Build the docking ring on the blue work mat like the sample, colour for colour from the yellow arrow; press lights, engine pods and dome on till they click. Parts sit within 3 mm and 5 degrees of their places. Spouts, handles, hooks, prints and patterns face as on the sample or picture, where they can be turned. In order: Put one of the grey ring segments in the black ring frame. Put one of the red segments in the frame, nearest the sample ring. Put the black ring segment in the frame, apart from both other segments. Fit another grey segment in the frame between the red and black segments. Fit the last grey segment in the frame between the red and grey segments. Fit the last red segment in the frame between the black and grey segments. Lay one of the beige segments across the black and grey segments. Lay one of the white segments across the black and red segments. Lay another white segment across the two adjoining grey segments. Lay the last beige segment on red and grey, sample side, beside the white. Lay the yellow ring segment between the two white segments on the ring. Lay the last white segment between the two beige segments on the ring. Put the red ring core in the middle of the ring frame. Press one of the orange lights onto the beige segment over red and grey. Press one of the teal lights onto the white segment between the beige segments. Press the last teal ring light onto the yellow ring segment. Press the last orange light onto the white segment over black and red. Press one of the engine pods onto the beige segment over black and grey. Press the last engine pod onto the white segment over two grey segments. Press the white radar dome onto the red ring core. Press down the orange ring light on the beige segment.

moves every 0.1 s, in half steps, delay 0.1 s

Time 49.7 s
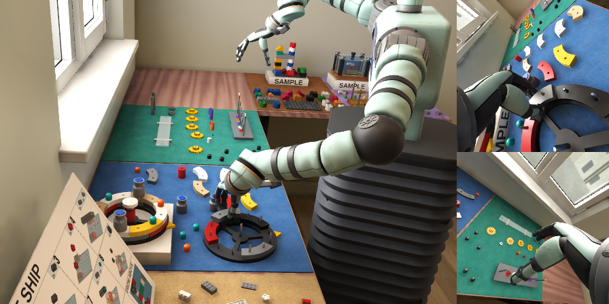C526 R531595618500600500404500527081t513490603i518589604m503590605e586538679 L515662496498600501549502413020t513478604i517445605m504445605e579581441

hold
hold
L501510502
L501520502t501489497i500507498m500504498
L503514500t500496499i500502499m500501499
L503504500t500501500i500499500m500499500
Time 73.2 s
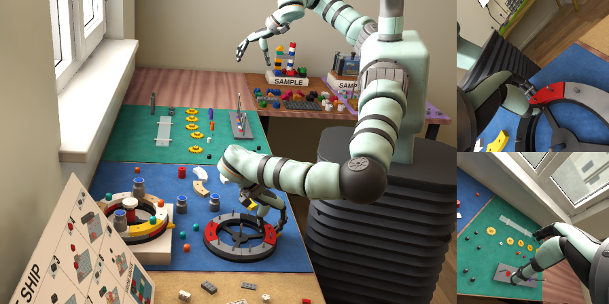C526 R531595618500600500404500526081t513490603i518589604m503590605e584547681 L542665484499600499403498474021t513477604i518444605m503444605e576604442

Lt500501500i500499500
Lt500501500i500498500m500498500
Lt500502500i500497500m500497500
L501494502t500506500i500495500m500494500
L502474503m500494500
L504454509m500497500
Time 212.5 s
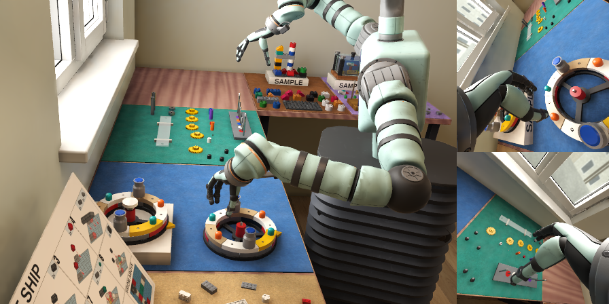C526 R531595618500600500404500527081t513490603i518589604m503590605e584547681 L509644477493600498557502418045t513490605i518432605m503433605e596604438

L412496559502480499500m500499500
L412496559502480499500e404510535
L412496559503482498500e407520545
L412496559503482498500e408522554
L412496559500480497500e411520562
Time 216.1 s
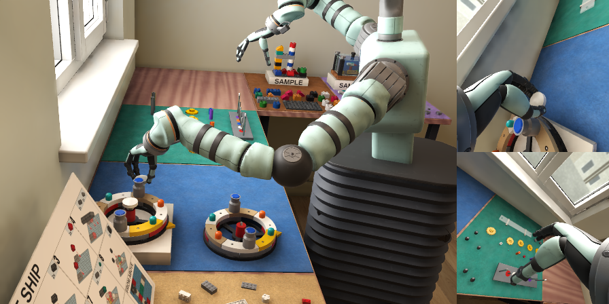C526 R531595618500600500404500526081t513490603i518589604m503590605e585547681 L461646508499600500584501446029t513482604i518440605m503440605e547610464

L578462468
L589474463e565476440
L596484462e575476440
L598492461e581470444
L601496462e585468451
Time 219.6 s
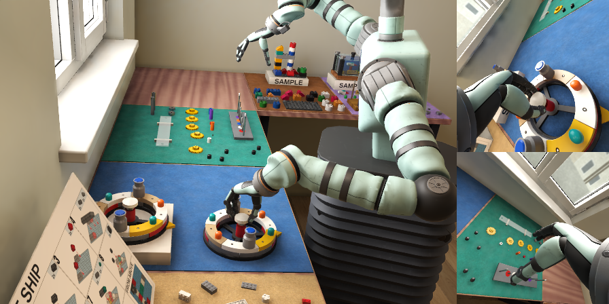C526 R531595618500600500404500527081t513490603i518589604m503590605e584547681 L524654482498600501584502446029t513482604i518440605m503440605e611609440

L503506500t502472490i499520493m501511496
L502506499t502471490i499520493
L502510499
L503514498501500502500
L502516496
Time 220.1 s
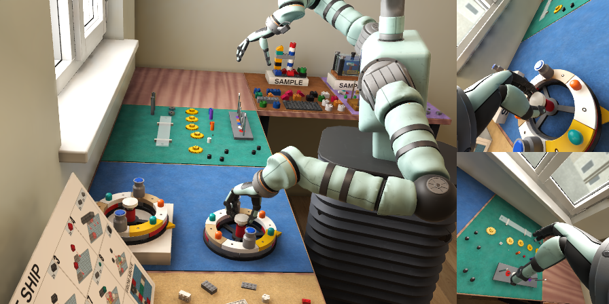C526 R532595618500600500404500527081t513490603i518589604m503590605e584547681 L524655482498600501584503446028t512481604i517442605m503441605e611610440

L502520496t504471489m501510497
L503524498
L502526496
L502526496
hold
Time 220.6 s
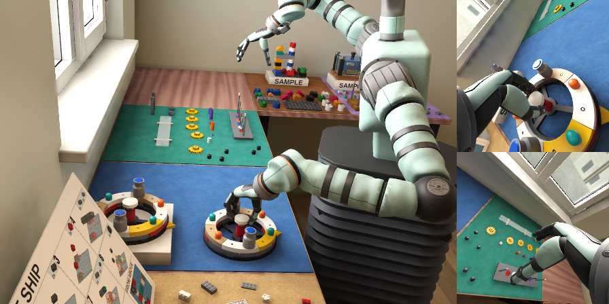C526 R532595619500600500404500527081t513490603i518589604m503590605e584547681 L524657482496600502584504446028t513482604i518442605m504441604e612611441

hold
Lt502477492i499515495m500506499
hold
Lt501478492m500507498
hold
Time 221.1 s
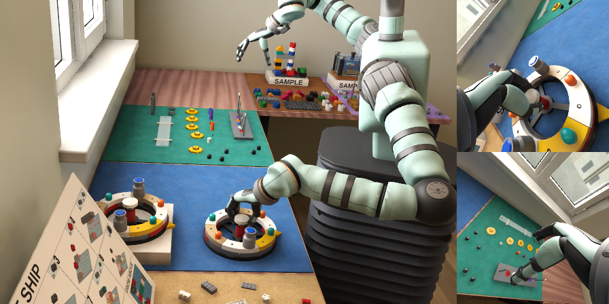C526 R531595618500600500404500527081t513490603i518589604m503590605e584547681 L525660482497600502584504445016t514474603i517447604m504446603e613612442

Lt501483494i500512496m500505498
L502498499t500494499i500504499m500502500
L503496500t500501500i500499500m500499500
Lt500501500m500498500
L503490500t500501500i500499500m500498500
L501474502t500502500i500498500m500497501
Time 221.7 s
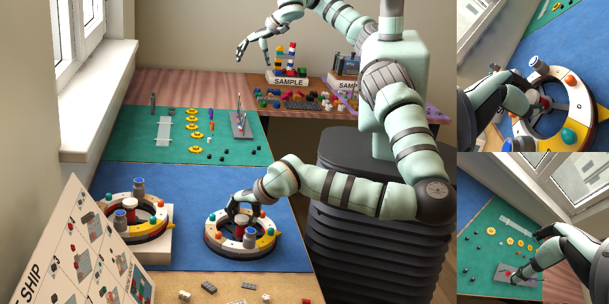C526 R531595618500600500404500527081t513490603i518589604m503590605e584547681 L525659482497600502584503446020t513477603i517444604m503445603e613612441

L498458501499500498500t499503501i501497501m500500502
L498450501498500497500t500498500i500500501m500499500
L498446501498500497500t500488498i500505499m500504498
L500468500t501487497i500508498e488488494
L501498502t501489497i500507498m500503499e494506502
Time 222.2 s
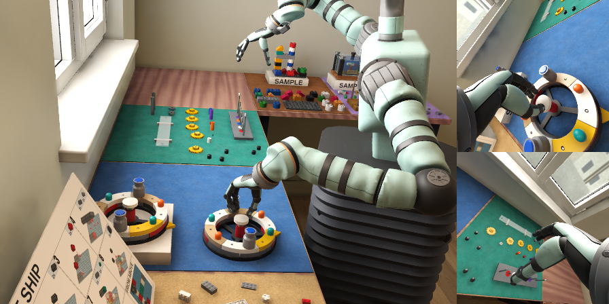C526 R531595618500600500404500527081t513490603i518589604m503590605e585547681 L524649482500600500584501446020t513475603i518443605m503443604e610605438

Lt499504502i500499501m500500501e497506502
L502502499t499504503i500500502m500502502
Lt499503502m500503501
Lt500498500i500504500m500504500
L502498503t500496500i500506500m500505500
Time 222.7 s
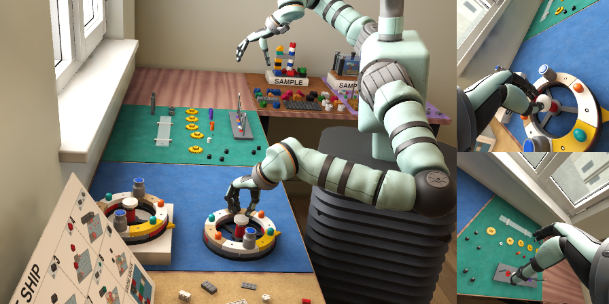C526 R531595618500600500404500527081t513490603i518589604m503590605e584547681 L524651482500600501584501446015t513474604i518447606m503446605e609606438

Lt500496500i500506500m500505500
L503498500i500506500m500505500
Lt500496500i500506500m500505500
Li500506500m500505500
Lt500496500m500505500
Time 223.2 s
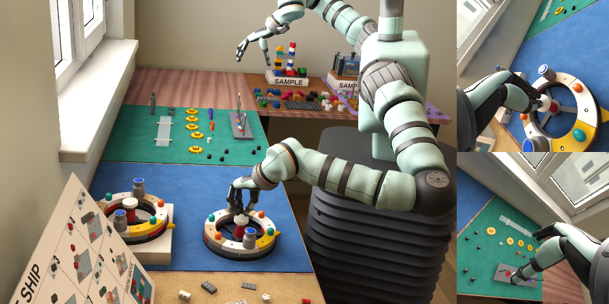C526 R531595618500600500404500527081t513490603i518589604m503590605e584547681 L524651482500600501584501446002t513468604i518455606m503453605e610606438

L501498502t500496500m500504500
L500500500m500501500
L502500499t500496499i500503499m500502499
L503500500t500496498
hold
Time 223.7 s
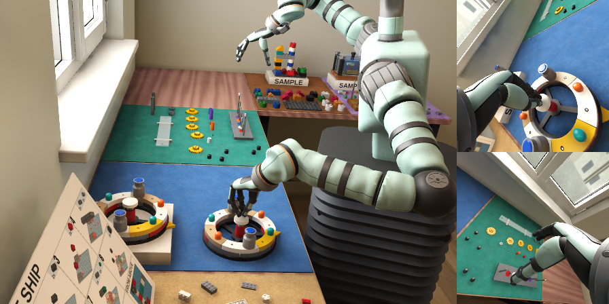C526 R531595618500600500404500527081t513490603i518589604m503590605e584547681 L524651482500600501584501446000t512466605i518458605m503458605e609606438

L501498502t501496499
L501498502
L503500500
L502504499
L502508499
L502510499t501493498i499504499m500501500
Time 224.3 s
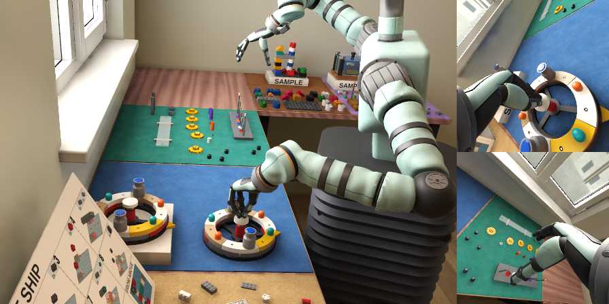C526 R531595618500600500404500527081t513490603i518589604m503590605e584547681 L524652482500600501584501446000t512466605i518459605m503459604e610607439

L500516497t502487495i499508497m500503499
L502522496499500498500t502483493i498511495m501504498
L502526496
L499528496t503484493
L499528491
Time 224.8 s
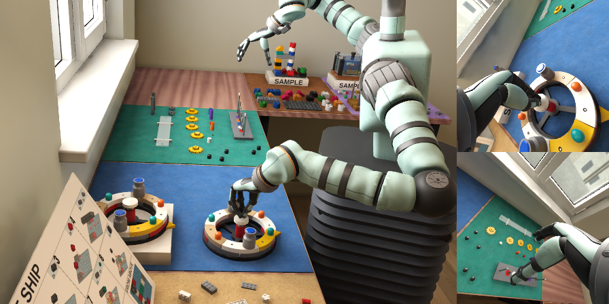C526 R532595619500600500404500527081t513490603i518589604m503590605e584548681 L524652482499600500584501445000t511465604i515459605m504460604e609607439

hold
hold
L504510499
L508494504t503484494i502510496
L505478494502496499500t502494498i503503499m499496501
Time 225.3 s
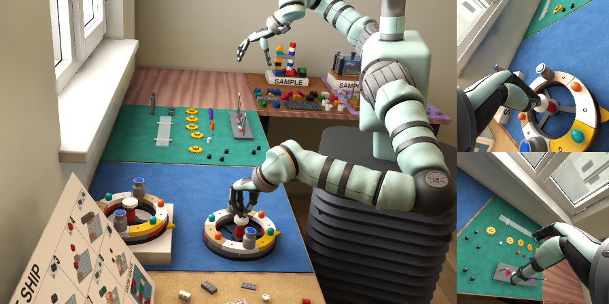C526 R532595619500600500404500527081t513490603i518589604m503590605e584548681 L524652483500600499584500445000t511465604i514459605m504460604e609607439

L501462477501492502500t501512501i502488501m499482502
L501456450498486501500t501525501i500477501m499474501
L500458428500478500500t501524501i501476500e524480495
L499462417500472500500i500483499m500487500e526484498
L497464411500470500500e523482498
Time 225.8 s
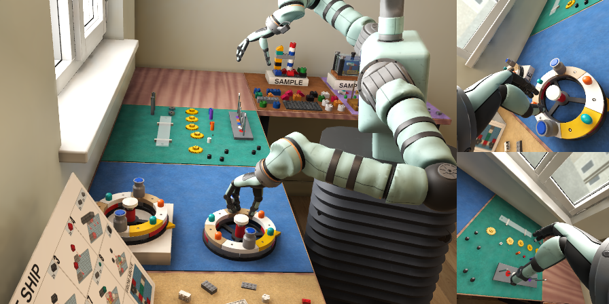C526 R531595618500600500404500526081t513490603i518589604m503590605e584547681 L524644472500600500589500455032t513483605i518440606m503437605e613601437

L498464412498472501500e516482498
L500466421498474501500
L500472438498480501500
L501480457499486498500
L502490479499492498500
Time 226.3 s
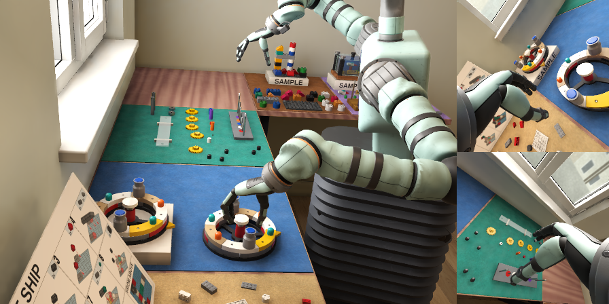C526 R531595618500600500404500527081t513490603i518589604m503590605e584547681 L523636450499600501598501478045t513490605i518432605m503432606e618597436

hold
hold
hold
hold
L493508517t500494500i500506500m500506500
L481520536t500489500i500510500
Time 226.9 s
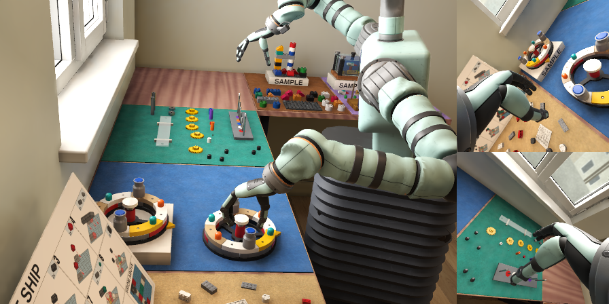C526 R531595618500600500404500527081t513490603i518589604m503590605e584547681 L523635447500600500598500482045t513490605i518432605m503432606e618596436

L470532554t500494500i500505500m500506500
L462542567t500495500i500505500m500506500
L462546570t500497499i500502500m500502499e449534505
L465546565t500492498i500506499m500503499
L476538545t500498500i500501500
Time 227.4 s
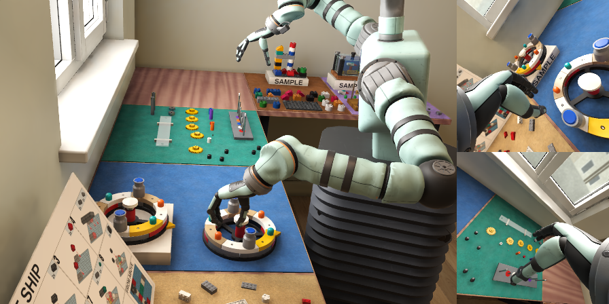C526 R531595618500600500404500527081t513490603i518589604m503590605e584547681 L514645462501600500598499482028t513481605i517441605m503441605e607601436

L489528525t500494499i500504499m500503500
L497514512t500502501i500499501m500501501
L501504504
hold
hold
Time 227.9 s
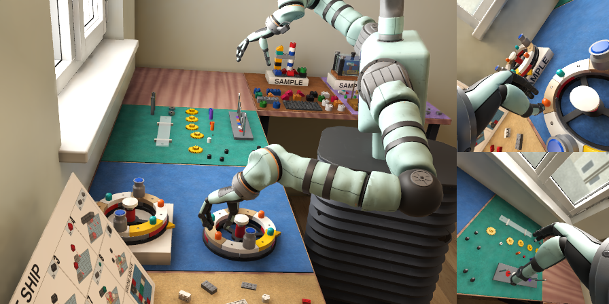C526 R531595618500600500404500526081t513490603i518589604m503590605e584547681 L510653468500600500598500482022t513477604i517443606m503442606e602606438

hold
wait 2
L502508503
L504518505t500496500i500505500m500504500
L502520503t500494500i500507500m500506500
L502516503i500507500m500506500
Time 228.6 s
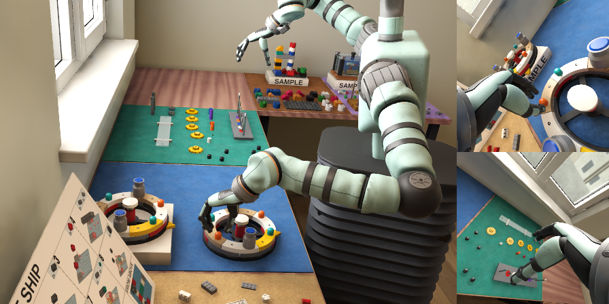C526 R531595618500600500404500527081t513490603i518589604m503590605e584547681 L510655469500600500598500482022t513478605i517443606m503443606e602608439

L502510503t500494500i500507500m500506500
Lt500497500i500507500m500506500
Lt500500499i500502499m500506499
hold
Lt501492498i500508498m500502499
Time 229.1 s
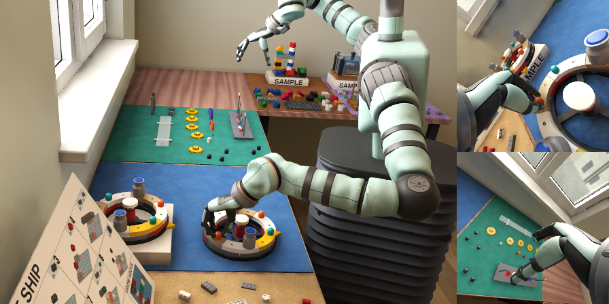C526 R531595618500600500404500527081t513490603i518589604m503590605e584547681 L510658469500600500598500482011t513474605i518450607m503452606e602609439

Lt501486497i500510497m500502498
hold
Lt501488497i499509497
Lt501487496i498510497m501504499
Lt502482494i498514495m501505498
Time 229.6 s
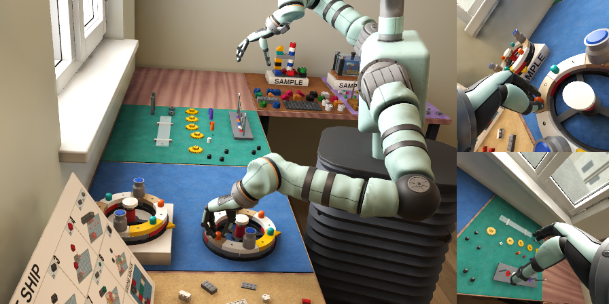C526 R531595618500600500404500526081t513490603i518589604m503590605e584547681 L510658469500600500598500482008t513473605i519451606m503452605e602609439

L503500500t502481493i498515494
L502504499t502480493m500506497
L502508499t502479492i499516493
L502512496t503477491i499517493
L502514496t503476490m501506497
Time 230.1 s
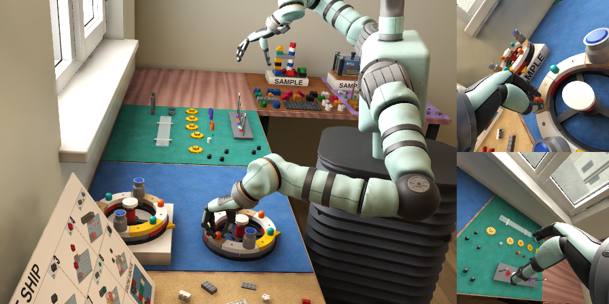C526 R532595618500600500404500527081t513490603i518589604m503590605e584547681 L510659469500600500598500482006t512472605i520453606m503453605e602610440

L500516497
L502520496
L502522496
L502524496
hold
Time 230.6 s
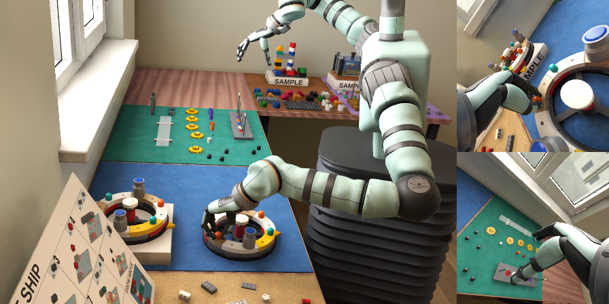C526 R532595619500600500404500526081t513490603i518589604m503590605e584547681 L510660469499600500598501482006t512472604i520454606m504452605e602611440

L504524495
hold
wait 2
L506516498t502488497i498508497m500504499
L507510503t500501500i500501500m500501500
L505502504i500499500m500500499
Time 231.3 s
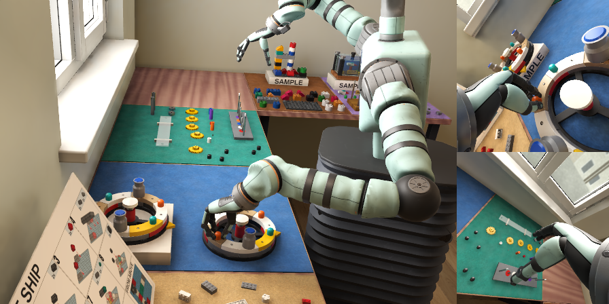C526 R531595619500600500404500527081t513490603i518589604m503590605e584548681 L510660469499600500598501482006t511472604i520454606m503451605e602611440

L506494501i500499500m500501499
L506478495i500499500m500500499
L506462488t500501500i500499500m500500499
L516450471t500507500i500491500m501494500e518468487
L527444456t501512500i499484499m500487501e532462487
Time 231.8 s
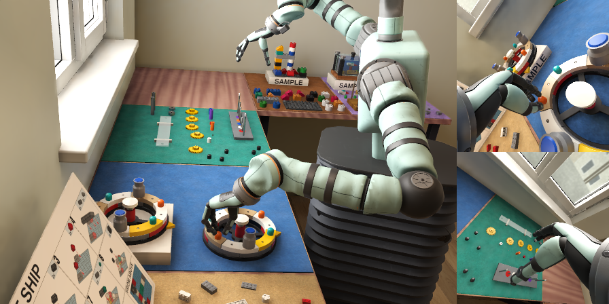C526 R531595618500600500404500527081t513490603i518589604m503590605e584547681 L511654467500600500598500482010t511473604i520452606m503450604e603607438

L535442445t501515500i499482499m500484501e541460488
L535442443i498488499m500488500
L533446447
L531450451m500497500
L525460460
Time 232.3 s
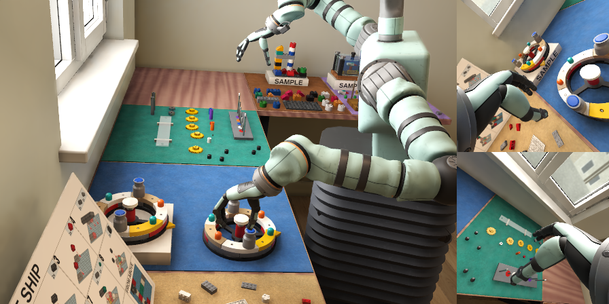C526 R531595618500600500404500527081t513490603i518589604m503590605e584547681 L520639452500600500598500482044t512489605i518432605m503433605e614597436

L517472473
L511484487
hold
hold
hold
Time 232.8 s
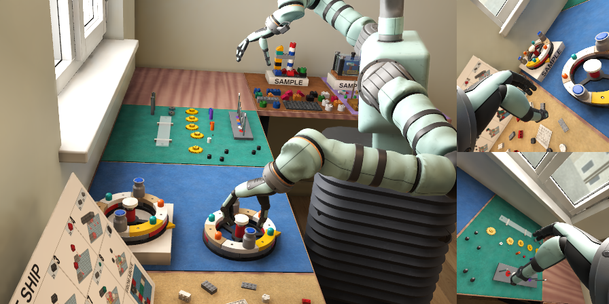C526 R531595618500600500404500527081t513490603i518589604m503590605e584548681 L523635447500600500598500482045t512490605i518432605m503432605e618594436

hold
hold
hold
hold
hold
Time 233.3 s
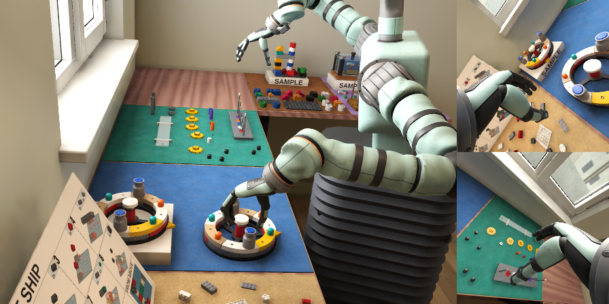C526 R531595618500600500404500527081t513490603i518589604m503590605e584548681 L523635447500600500598500482045t512490605i518432605m503432605e618594436

done
